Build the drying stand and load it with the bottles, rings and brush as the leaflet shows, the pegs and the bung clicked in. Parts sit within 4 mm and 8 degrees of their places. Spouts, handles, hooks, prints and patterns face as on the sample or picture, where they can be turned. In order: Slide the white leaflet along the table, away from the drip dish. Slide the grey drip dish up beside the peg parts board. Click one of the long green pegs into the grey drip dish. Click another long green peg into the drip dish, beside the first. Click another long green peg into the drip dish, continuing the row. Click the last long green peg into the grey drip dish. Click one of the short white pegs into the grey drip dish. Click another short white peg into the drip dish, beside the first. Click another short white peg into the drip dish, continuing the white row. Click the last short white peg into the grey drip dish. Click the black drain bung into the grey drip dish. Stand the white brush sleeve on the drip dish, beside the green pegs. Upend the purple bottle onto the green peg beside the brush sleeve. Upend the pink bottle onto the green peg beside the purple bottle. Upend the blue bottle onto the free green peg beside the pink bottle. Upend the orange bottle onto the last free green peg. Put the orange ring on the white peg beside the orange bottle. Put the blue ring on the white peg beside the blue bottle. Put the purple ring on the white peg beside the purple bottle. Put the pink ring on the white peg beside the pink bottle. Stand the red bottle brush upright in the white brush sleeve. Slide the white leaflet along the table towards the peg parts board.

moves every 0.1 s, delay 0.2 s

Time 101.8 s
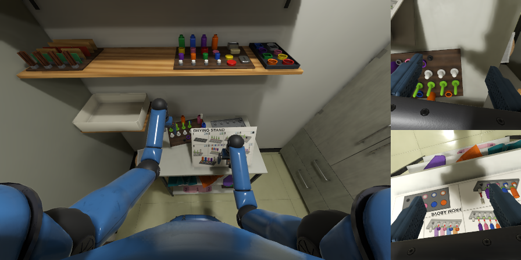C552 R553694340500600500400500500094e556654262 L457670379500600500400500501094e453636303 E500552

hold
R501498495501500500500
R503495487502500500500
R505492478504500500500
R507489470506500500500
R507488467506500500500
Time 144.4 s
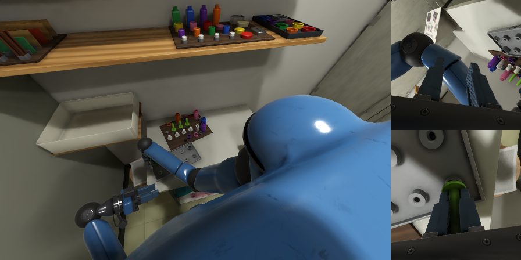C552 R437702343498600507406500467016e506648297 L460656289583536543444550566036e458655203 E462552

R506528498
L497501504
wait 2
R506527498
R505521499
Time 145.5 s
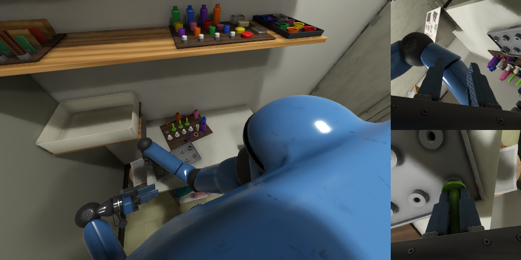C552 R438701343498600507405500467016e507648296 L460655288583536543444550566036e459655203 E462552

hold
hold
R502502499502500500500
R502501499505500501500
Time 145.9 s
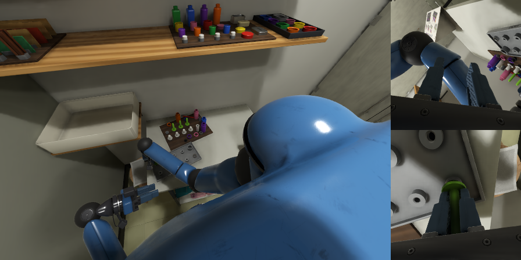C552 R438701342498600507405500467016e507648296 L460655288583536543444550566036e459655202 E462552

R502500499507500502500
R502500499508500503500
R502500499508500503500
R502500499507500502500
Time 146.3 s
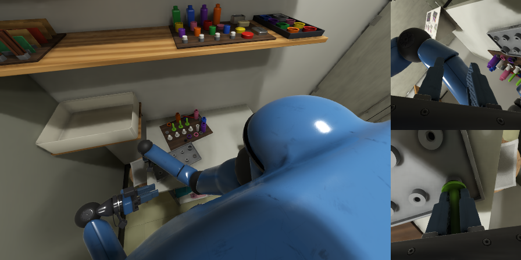C552 R438701342496599514405500467016e509649293 L460656288583536543444550566036e459655202 E462552

R502501500505500501500
R501501500503500500500
R501501500502500500500
hold
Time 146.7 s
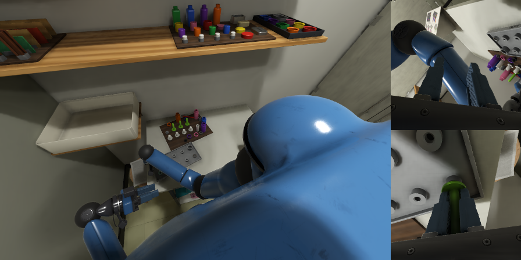C552 R438701342492597524406500467016e513651290 L460656288583536543444550566036e459655202 E462552

hold
R503509500500500499500
R504516500499500498500
R506523500
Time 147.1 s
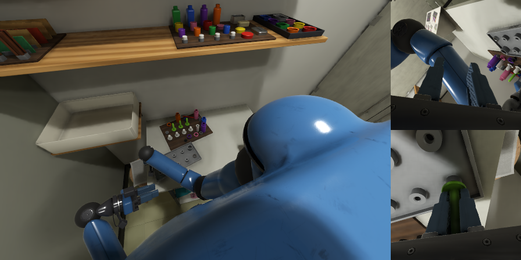C552 R438700342491596526406500467016e514651289 L460656288583536543444550566036e459655202 E462552

R507528500
R507529500498500497500
R508531500
hold
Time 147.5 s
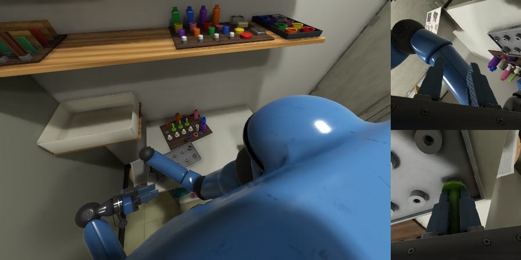C552 R437702343490596527406500467016e513651291 L460656289583536543444550566036e458655204 E462552

R498503504499500500500 L497502505
hold
hold
hold
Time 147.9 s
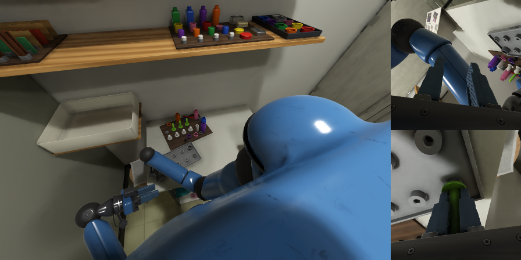C552 R438702343490596528406499467016e514652290 L460656289583536543444550566036e459655203 E462552

hold
R502509499499500498500
R503514499
R505518499498500497500
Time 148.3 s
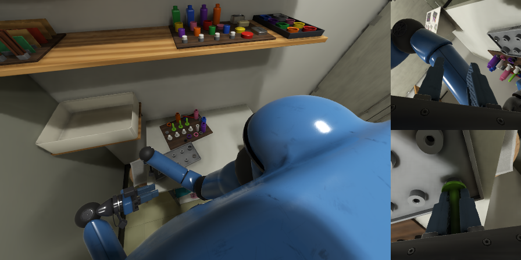C552 R437702343489596528406499467016e514651290 L460656288583536543444550566036e459655203 E462552

R506523499497500496500
R506525499
R506527499496500496500
R507527497
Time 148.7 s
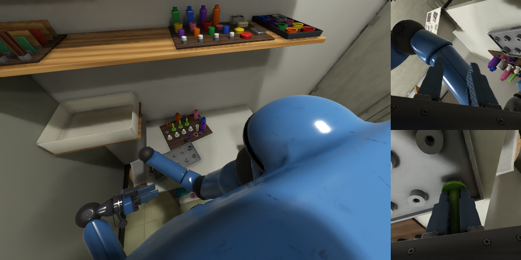C552 R436702344490595528406500467016e512651291 L459656289583536543444550566036e458655203 E462552

R507527496
R506527497
R504527498
R504527500
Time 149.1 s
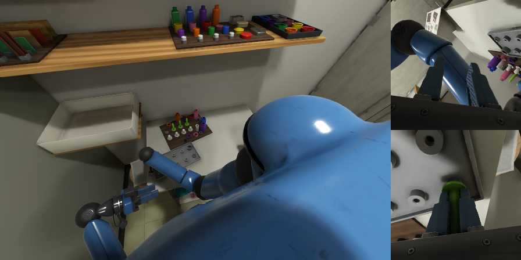C552 R436702344490595529406500467016e513651291 L459656289583536543444550566036e458655203 E462552

R506527502
R507527501
R509527500
R507527499
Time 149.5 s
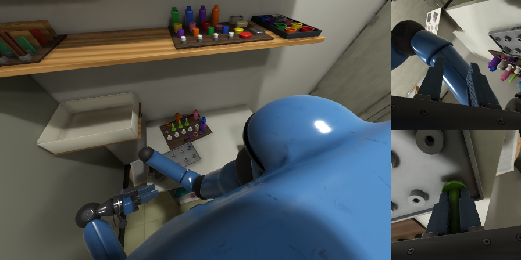C552 R436702345490595528406500467016e512651292 L459656289582536543444550566036e458655204 E462552

R506527499
hold
hold
hold
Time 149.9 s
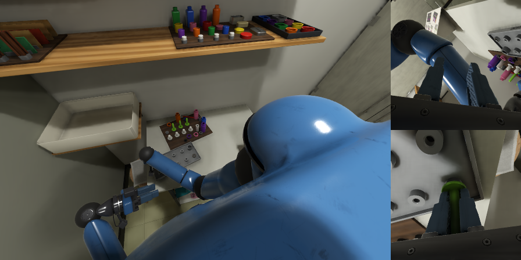C552 R436702344490595528406500467016e512651291 L459656289583536543444550566036e458655204 E462552

R504517500497500497500
R503508500
R502504500497500498500
R501502500
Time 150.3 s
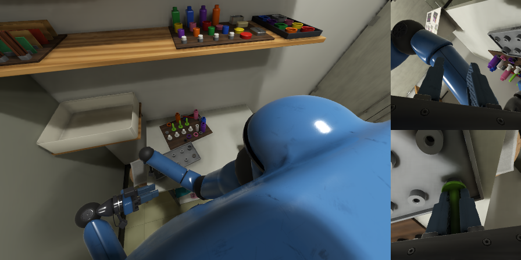C552 R437702344490595529406500467016e513651291 L460656289583536543444550566036e458655203 E462552

hold
hold
hold
hold
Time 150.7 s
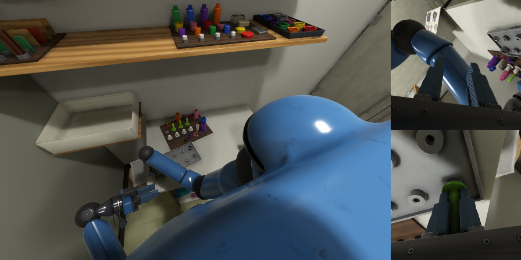C552 R437702343491596527406500467016e513651290 L460655288583536543444550566036e459655202 E462552

R501502499500500499510
hold
hold
R502502500
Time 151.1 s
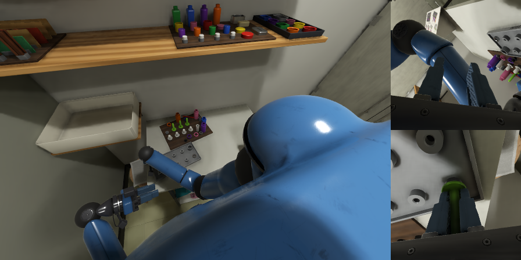C552 R437702343491596527406501467016e513651290 L460656288583536543444550566036e459655202 E462552

R501498500
R501492500
R500487501
R500487501
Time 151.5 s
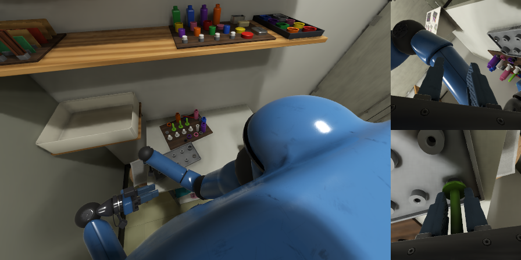C552 R438701342492596527406501467026e513651290 L460656288583536543444550566036e459655202 E462552

R500491500
R500496499
hold
hold
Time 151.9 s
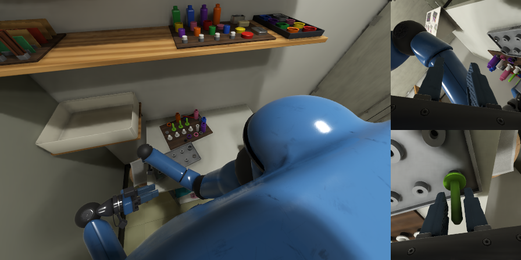C552 R438696343492596527406501467026e513651290 L460656288583536543444550566036e459655202 E462552

hold
R500490500
R500480500
R500474501
R501473502
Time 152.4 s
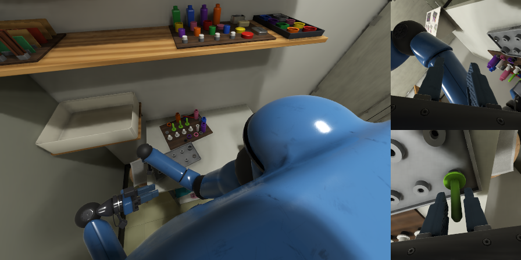C552 R438694342492596527406501467026e512651290 L460656288583536543444550566036e459655202 E462552

R502477507500499500500
R504482514500498500500
R507489525499497500500
R511494536499496500500
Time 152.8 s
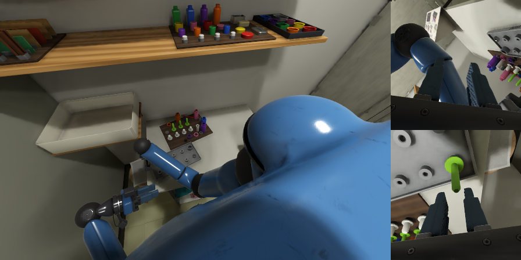C552 R438683344491596527406501466026e510650292 L460656288583536543444550566036e459655202 E462552

R514496543500496500500
R515497546500495500500
R515497547500495500500
R515496547500496500500
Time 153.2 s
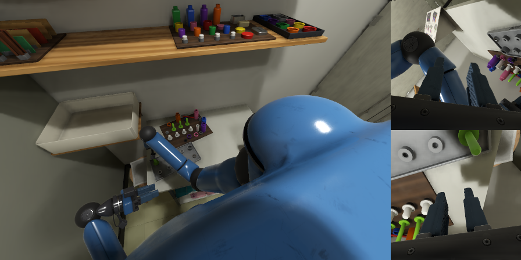C552 R443679358490596525408500461026e509648298 L460656288583536543444550566036e459655202 E462552

R515496547500496500500
R515496547500495500500
R515496546500495500500
R515496546500496500500
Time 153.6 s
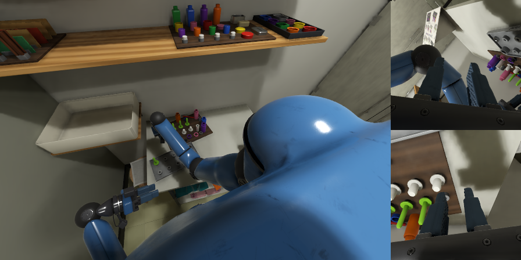C552 R449678380488596524411500455026e508644309 L460656288583536543444550566036e459655202 E462552

R514497544500496500500
R513498541500495500500
R511501533500496500500
R508505524500497500500
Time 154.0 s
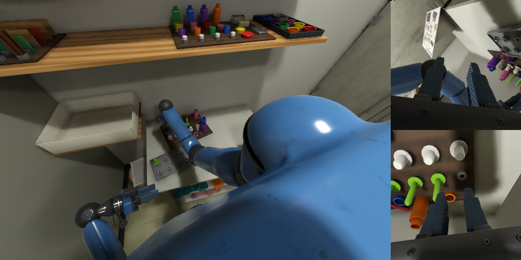C552 R456677400487597522414500448026e507637322 L460656288583536543444550566036e459655202 E462552

R504510514
R502512506
R501508501
hold
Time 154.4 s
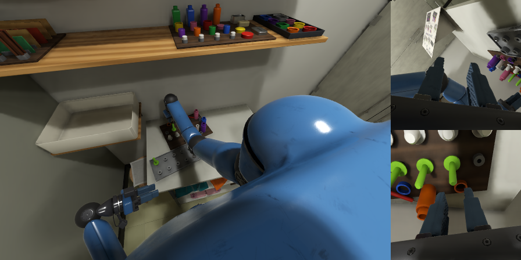C552 R459679412486597521417500444026e507631330 L460656288583536543444550566036e459655202 E462552

hold
hold
R499510500
R499520500
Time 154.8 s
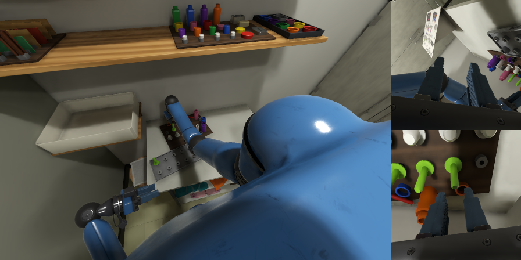C552 R460681412486597521417500444026e507631330 L460656288583536543444550566036e459655202 E462552

R500525500500499500500
R500526500
R500526500
R500526499
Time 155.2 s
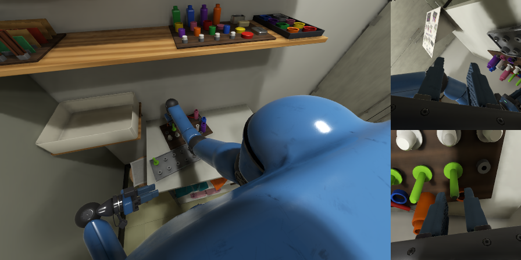C552 R459689412486597521417500444026e507631330 L460656288583536543444550566036e459655202 E462552

R500522499
R500516500
R500508500
hold
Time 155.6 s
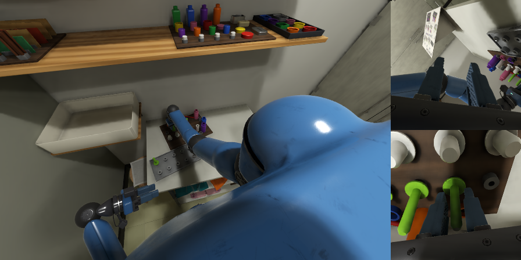C552 R459700412485597521417500444026e507631331 L460656288583536543444550566036e459655202 E462552

hold
R500500500500500500474
hold
hold
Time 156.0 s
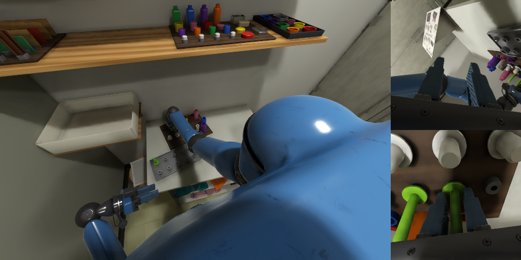C552 R459702412485597521417500444026e507630331 L460656288583536543444550566036e459655202 E462552

hold
hold
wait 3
R500489500
R500479499
